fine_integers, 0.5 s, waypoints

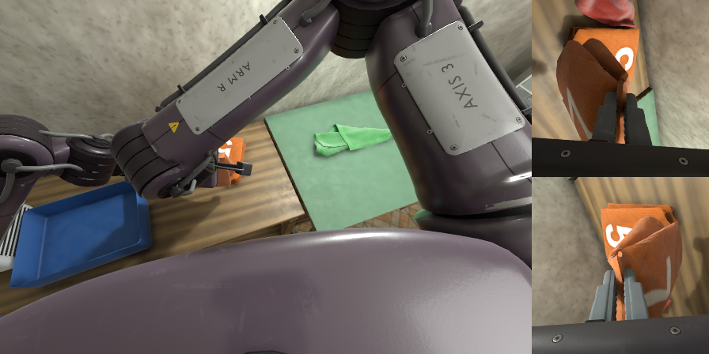R 427 73 271, 62 -6 -79, -77 19 -61, 7. L 458 194 271, 58 -23 -78, 76 -19 62, 7. Base. Head -10 62. Camera 119 -8 706, 46 -8 -88, -17 -99 0
42684,7271,27097,-16349,20163,-6316,734,45794,19414,27148,20101,15308,4573,732,0,0,0,-1730,10809

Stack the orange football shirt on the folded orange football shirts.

42684,7271,27097,-16329,20168,-6342,755,45807,19473,27268,20118,15268,4558,570,-72,-70,-3,-1712,10809
